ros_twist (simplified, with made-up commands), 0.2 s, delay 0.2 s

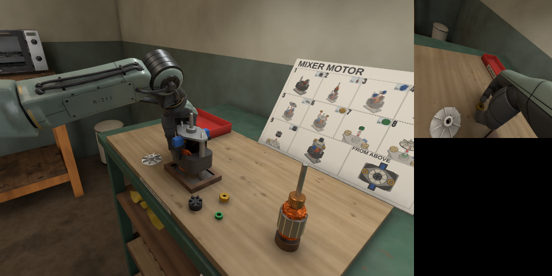R 620 242 37, 0 0 -100, 49 87 0, 13, tips 20 34 149, 21 78 150, 8 54 76, -13 52 67. Camera 524 -346 350, 27 86 -43, 96 -29 2

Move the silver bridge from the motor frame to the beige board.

twist: {linear: {x: 0.000, y: 0.000, z: 0.040}, angular: {x: 0.00, y: 0.00, z: 0.00}}
gripper: {position: 0.013}
thumb: {thumb_x: -0.001, thumb_y: -0.007, thumb_z: 0.000}
index: {index_x: 0.000, index_y: 0.000, index_z: 0.000}
middle: {middle_x: 0.000, middle_y: -0.006, middle_z: 0.032}
ring: {ring_x: 0.000, ring_y: -0.015, ring_z: 0.035}
